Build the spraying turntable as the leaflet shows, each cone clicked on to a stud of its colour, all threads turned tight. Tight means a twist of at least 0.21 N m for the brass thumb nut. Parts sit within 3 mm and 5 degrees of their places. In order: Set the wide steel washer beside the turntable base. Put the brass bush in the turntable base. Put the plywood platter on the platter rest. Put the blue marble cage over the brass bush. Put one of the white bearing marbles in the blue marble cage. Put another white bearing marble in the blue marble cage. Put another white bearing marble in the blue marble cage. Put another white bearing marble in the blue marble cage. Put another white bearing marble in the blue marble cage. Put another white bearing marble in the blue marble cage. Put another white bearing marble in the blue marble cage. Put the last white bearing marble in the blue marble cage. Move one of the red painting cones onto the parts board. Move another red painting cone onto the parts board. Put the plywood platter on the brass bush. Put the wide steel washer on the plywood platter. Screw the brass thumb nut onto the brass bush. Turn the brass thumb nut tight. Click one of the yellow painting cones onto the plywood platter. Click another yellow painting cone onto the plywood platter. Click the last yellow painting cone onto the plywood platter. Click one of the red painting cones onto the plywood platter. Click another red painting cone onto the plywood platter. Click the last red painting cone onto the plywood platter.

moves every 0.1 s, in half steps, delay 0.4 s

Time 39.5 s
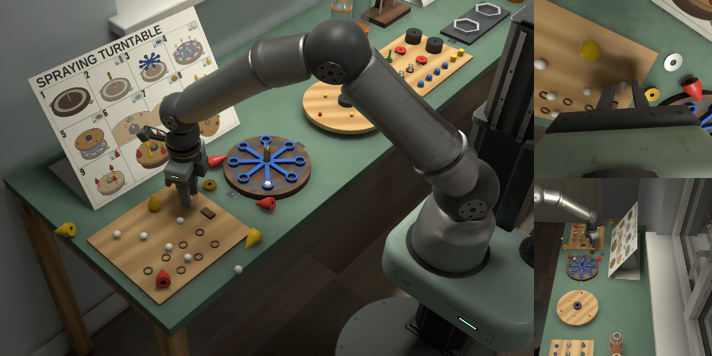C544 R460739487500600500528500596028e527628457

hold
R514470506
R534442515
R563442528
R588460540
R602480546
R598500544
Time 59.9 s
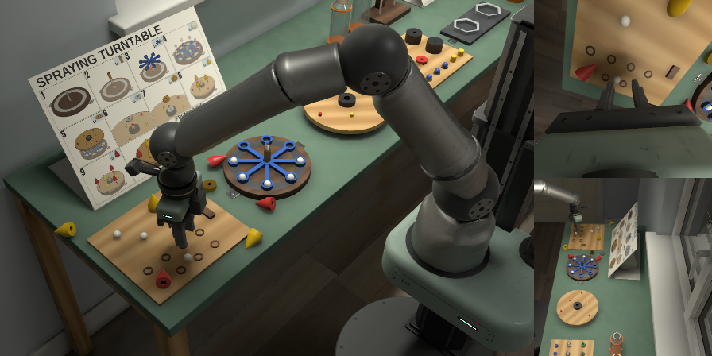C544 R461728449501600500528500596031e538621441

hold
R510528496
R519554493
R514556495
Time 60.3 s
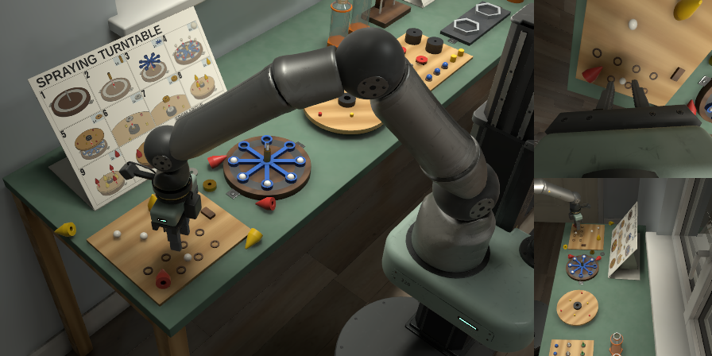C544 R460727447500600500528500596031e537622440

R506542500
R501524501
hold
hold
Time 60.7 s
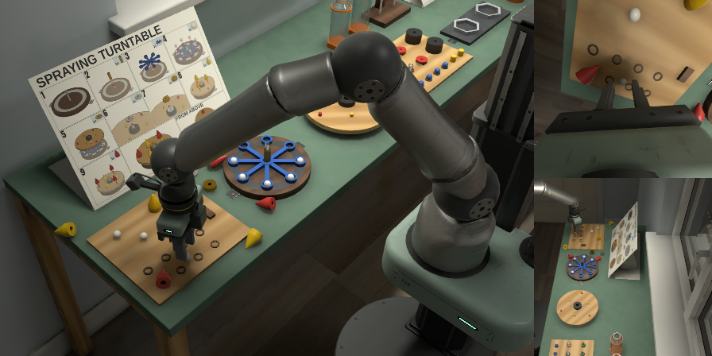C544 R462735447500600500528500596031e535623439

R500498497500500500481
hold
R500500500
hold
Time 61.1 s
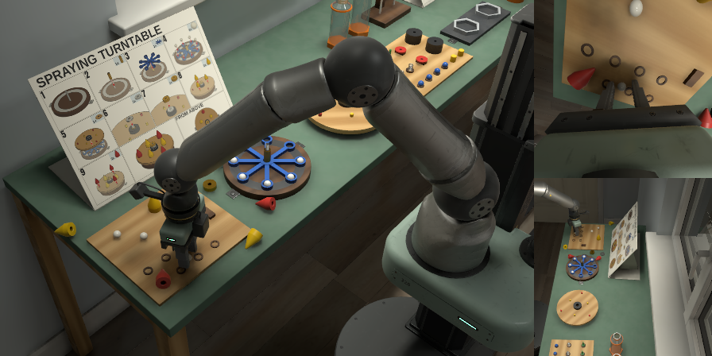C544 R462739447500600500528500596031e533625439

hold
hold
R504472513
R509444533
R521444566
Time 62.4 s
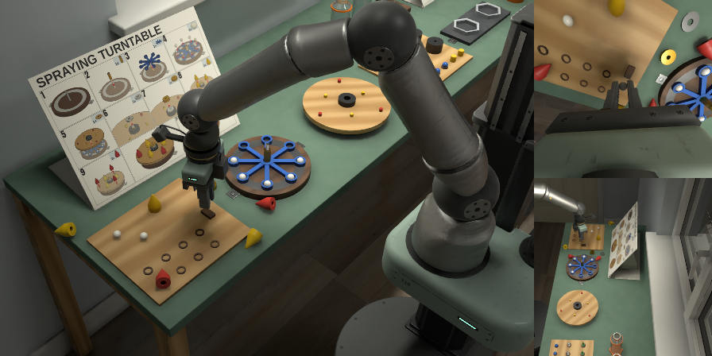C544 R473727479500600500528500596015e542617453

R536500615
R536504610
R532512597
R521522566
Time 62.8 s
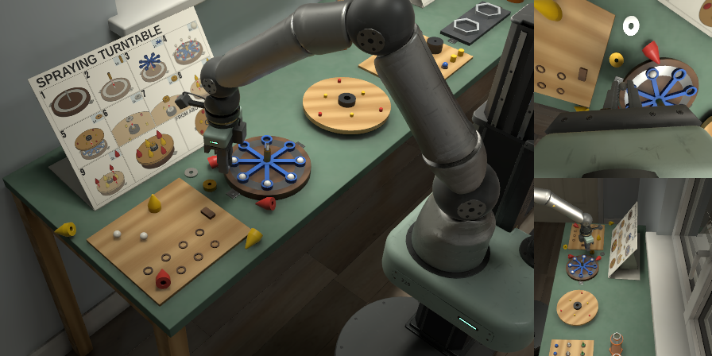C544 R481727505500600500528500596015e542617463

R511530531
R503530511
R501526504
R500514500
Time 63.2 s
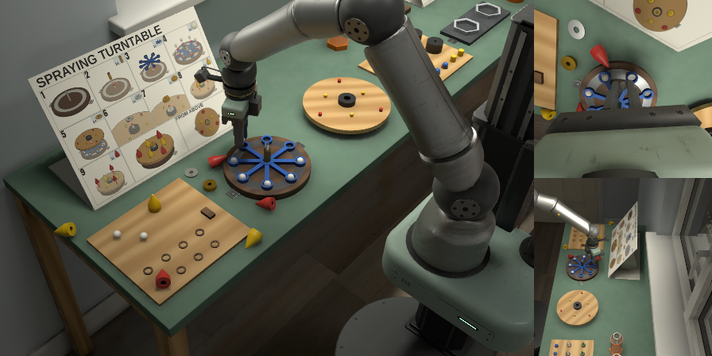C544 R488730525500600500528500596015e540620472

R500504500500500500508
hold
hold
hold
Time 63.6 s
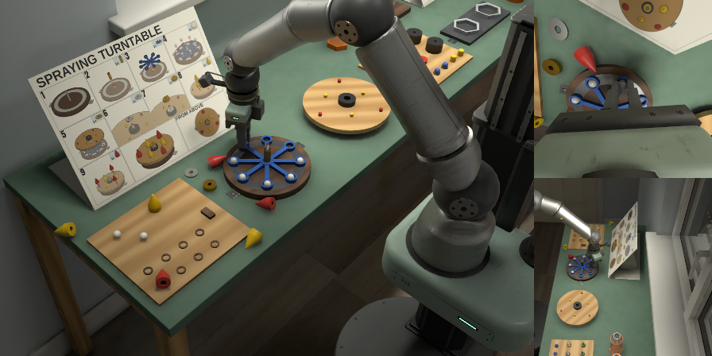C544 R488735527500600500528500596015e538622474

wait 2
R490476487500500500508
R478454471
R456460445
R438480424
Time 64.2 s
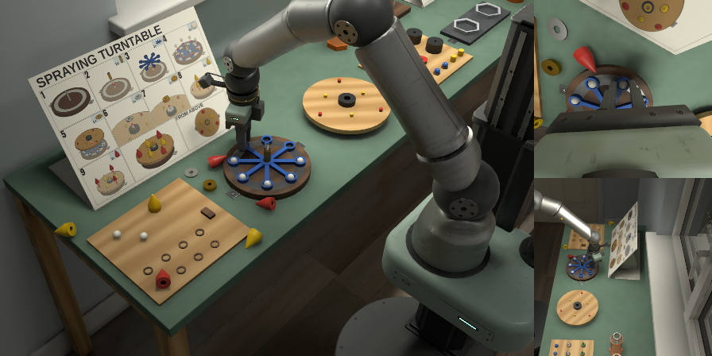C544 R488735527500600500528500596023e538622474

R430494409
R430498409
R428500411
R428500411
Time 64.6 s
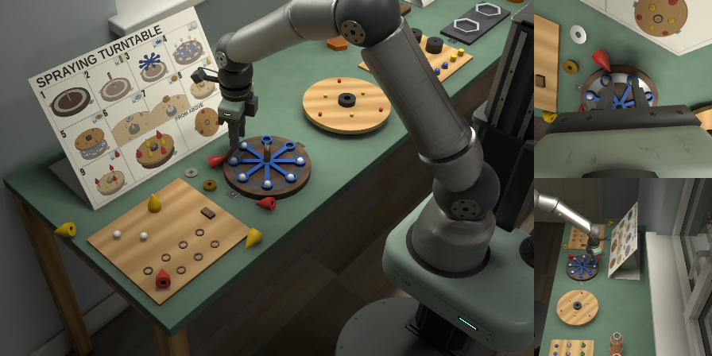C544 R481728518500600500528500596031e539620468

R428502411
R427500409
R430500409
R431500411
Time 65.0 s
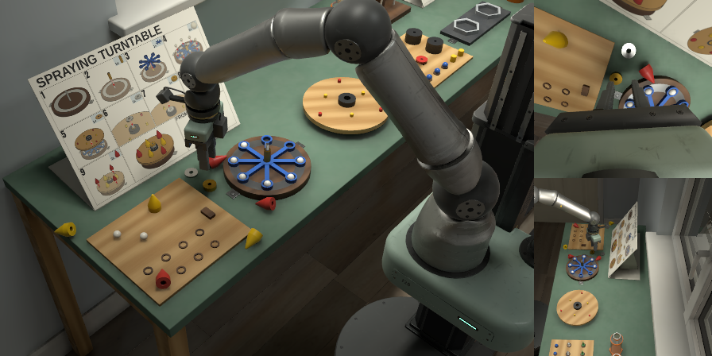C544 R467727500500600500528500596031e534622461

R432500415
R437500422
R452500441
R470500463
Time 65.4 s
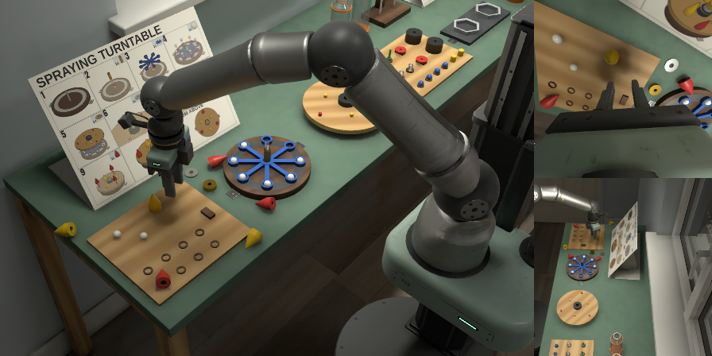C544 R450727478500600500528500596031e525630451

R486500483
hold
R500500500
hold
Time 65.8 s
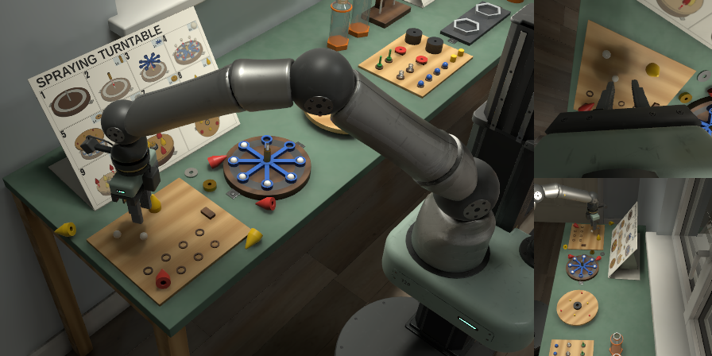C544 R438727463501600500528500596031e520636446

hold
hold
R510530496
R519556493
R513556493
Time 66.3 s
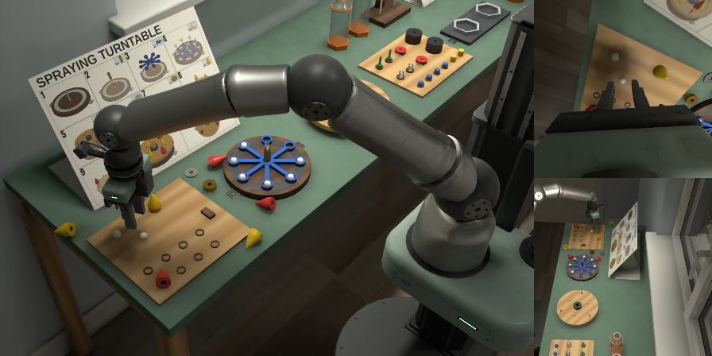C544 R437727461500600500528500596031e520636445

R504542499
R500524500
hold
hold
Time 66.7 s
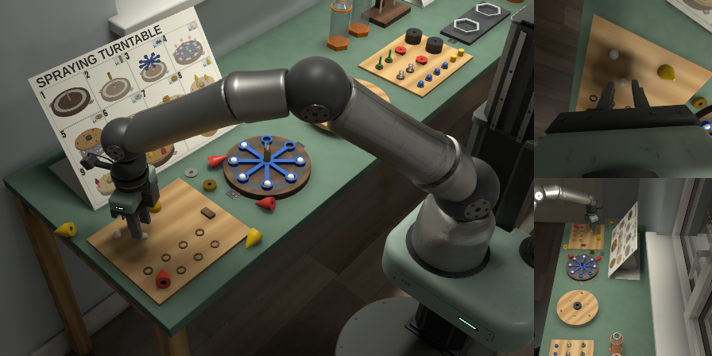C544 R439735460500600500528500596031e519637445

R500500500500500500482
hold
hold
hold
hold
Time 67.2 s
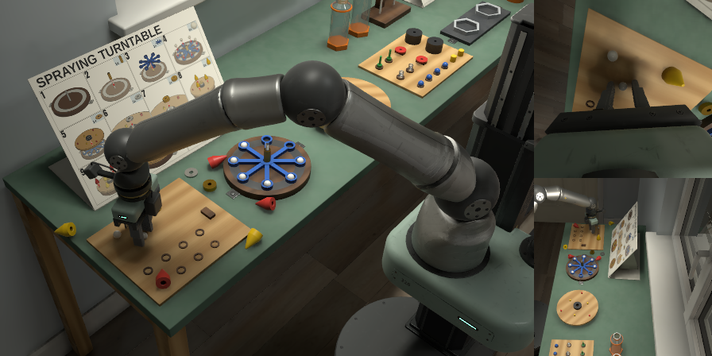C544 R439739460500600500528500596031e518639445

hold
R510472510
R524446525
R543442550
R561458572
R573474585
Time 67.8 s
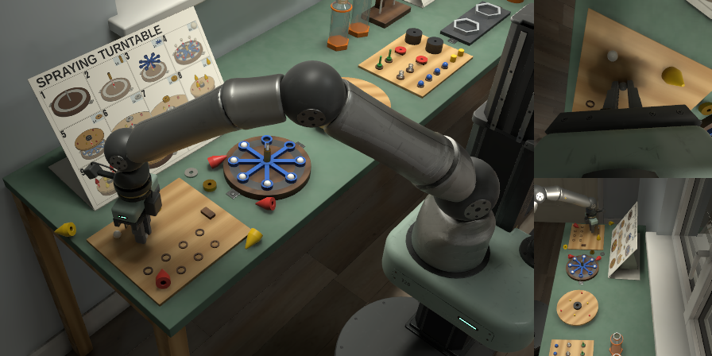C544 R439739460500600500528500596015e519637445

R579490588
R577498589
R577500589
R579500591
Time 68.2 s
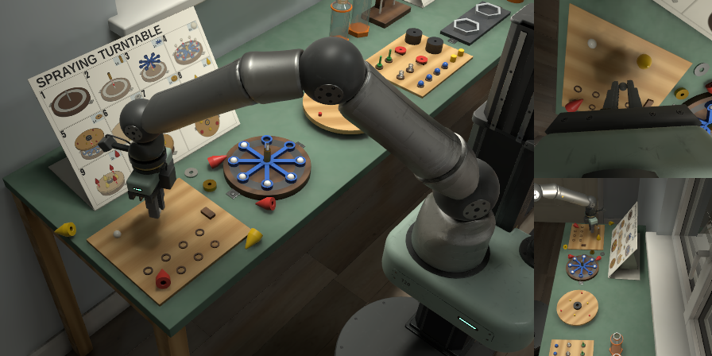C544 R450728473500600500528500596015e529627451

R579500591
R577500589
R577500589
R580500589
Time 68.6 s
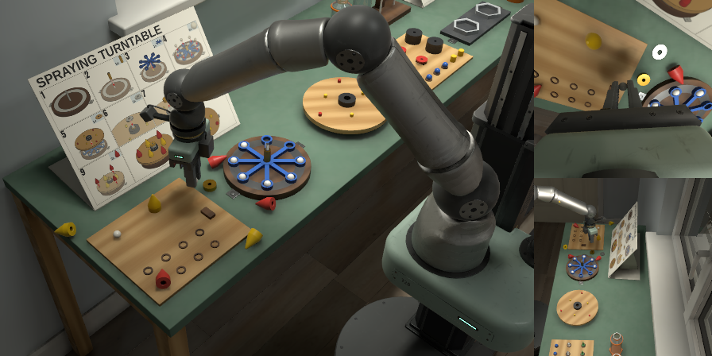C544 R467727493500600500528500596015e537620459

R577500589
R572506584
R565512573
R544522549
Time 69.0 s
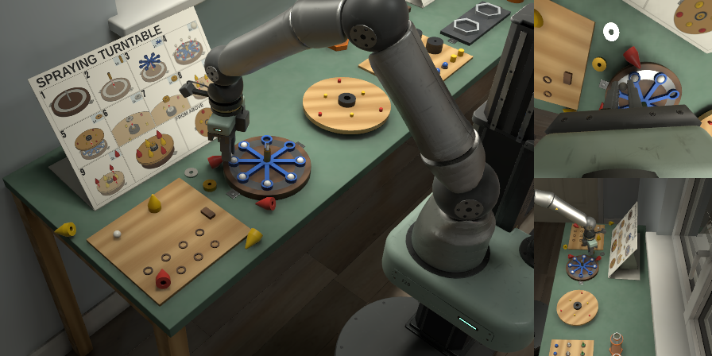C544 R483727511500600500528500596015e542617466

R521530524
R507530510
R503524503
R500514500
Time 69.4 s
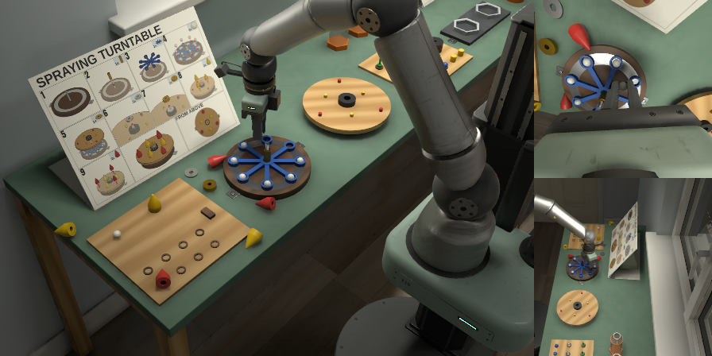C544 R499729529500600500528500596015e546617474

R499504499500500500508
hold
hold
hold
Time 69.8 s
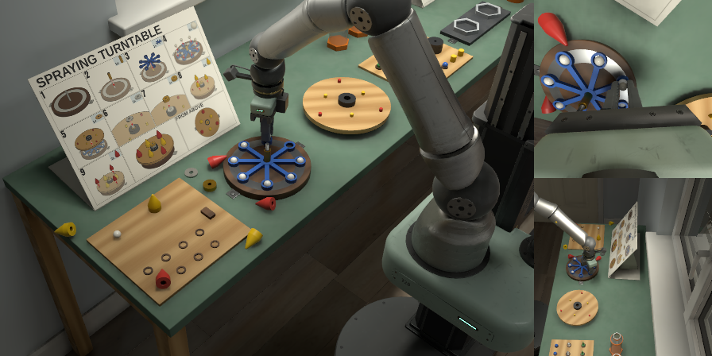C544 R502735532500600500528500596015e544619477

hold
hold
R486476488500500500508
R468454472
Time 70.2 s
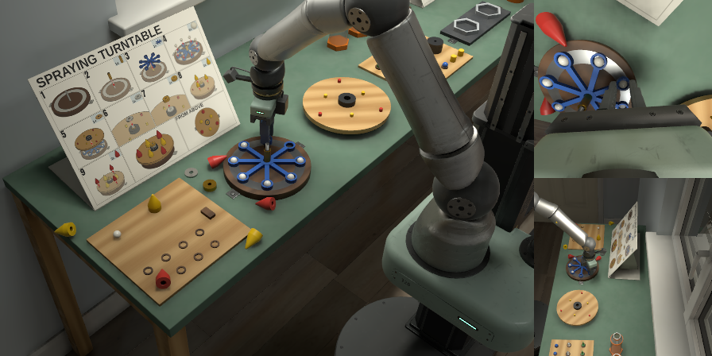C544 R502735532500600500528500596023e544619477

R442460448
R418480429
R408494419
R407498417
R407500417
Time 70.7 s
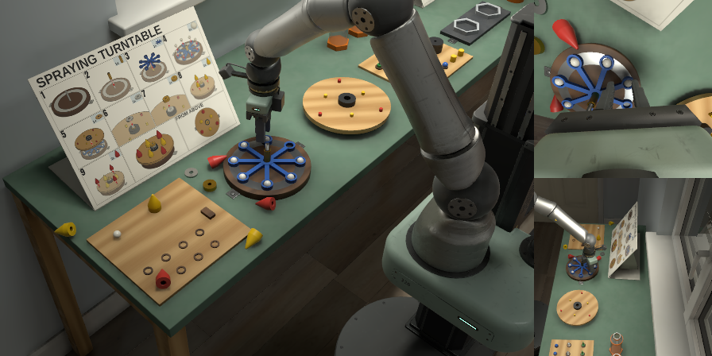C544 R498730529500600500528500596031e545617474

R407502417
R408502419
R408500419
R405500419
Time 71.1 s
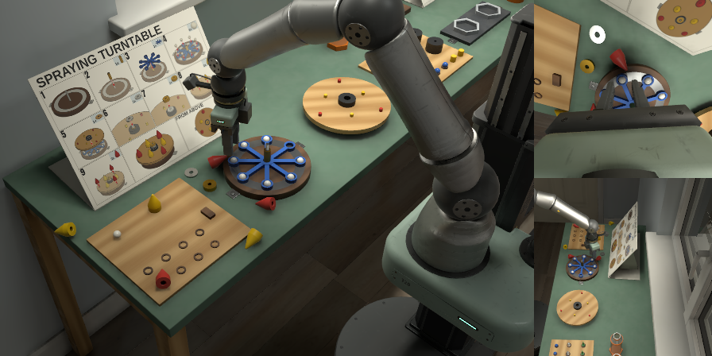C544 R476727510500600500528500596031e537621464

R407500420501500501500
R408500419
R408500419
R410502420
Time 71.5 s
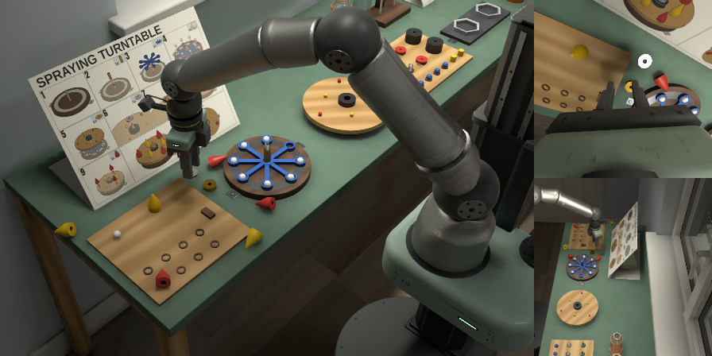C544 R459727494500600500528500596031e530626459

R417502425
R438500444
R458500465
R479500484
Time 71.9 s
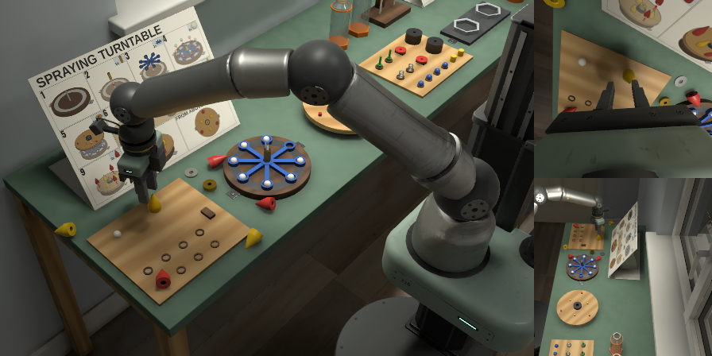C544 R435727474500600500528499596031e516640451

hold
hold
hold
hold
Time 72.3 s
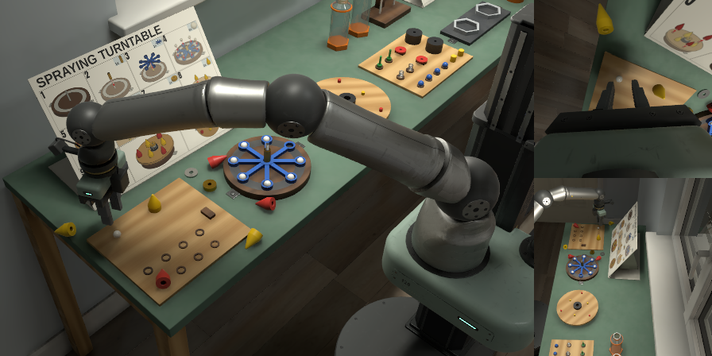C544 R424727463500600501528499596031e511648448

R510528496
R517554492
R513556493
R504542499
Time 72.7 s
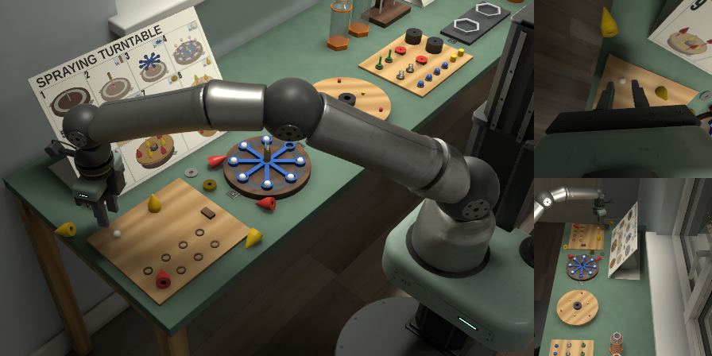C544 R423727462500600500528500596031e510649448

R500524500
hold
hold
R500500500500500500481
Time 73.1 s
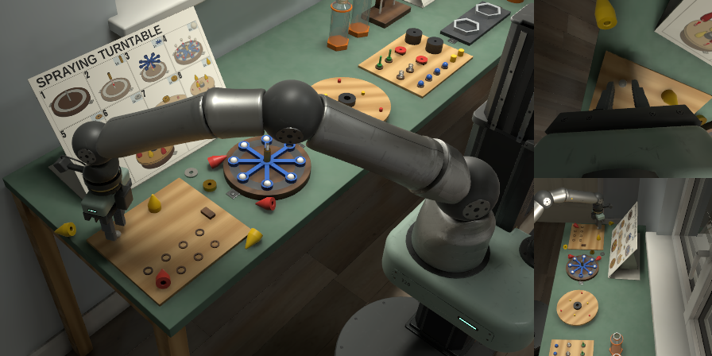C544 R425737461500600500528500596031e510649447

hold
hold
hold
hold
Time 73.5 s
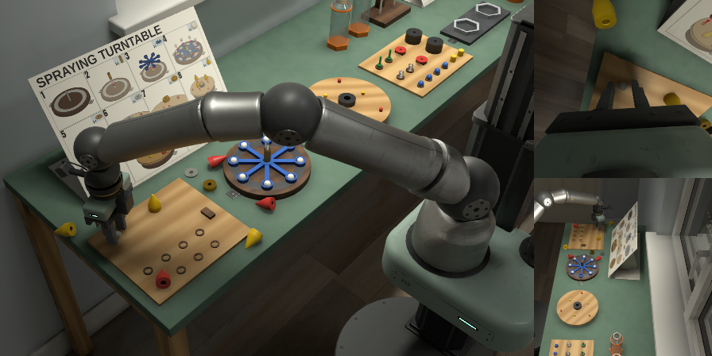C544 R425739461500600500528500596031e510650447

hold
R511472509
R525442517
R542420529
R556418541
R571428554
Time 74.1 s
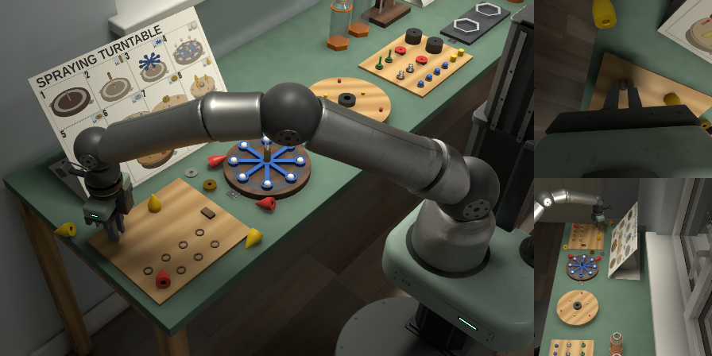C544 R426737462500600500528500596015e511648447

R582450560
R589474564
R593488568
R595498570
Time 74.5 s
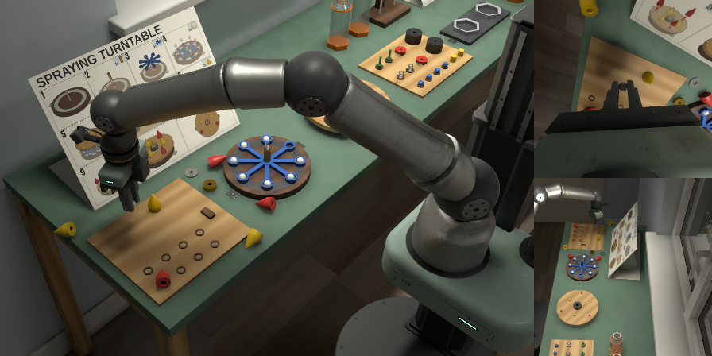C544 R438720471499600500528500596015e522633450

R596500571
R596500568
R595500567
R593500568
